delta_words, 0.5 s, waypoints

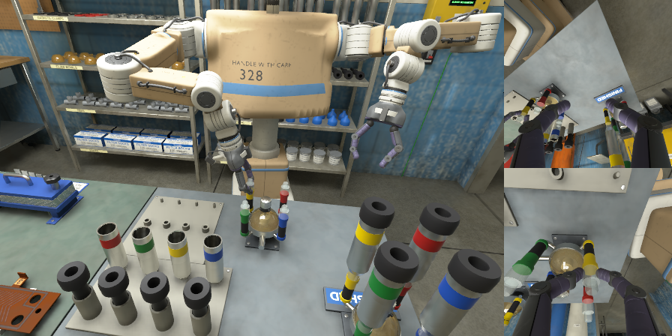R 7 473 634, 34 94 0, 12 -5 99, 16, tips 0 -13 143, 0 20 145. L 326 357 623, -21 94 -28, 79 0 -61, 54, tips 0 36 146, 0 -35 147. Base. Camera 1357, 1 54 84, 100 -3 0

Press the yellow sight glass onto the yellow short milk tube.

R left 1 away 1 tipaway 0 close 14t500509497i500483494 L right 1 open 1t500501500i500500500 B500500500
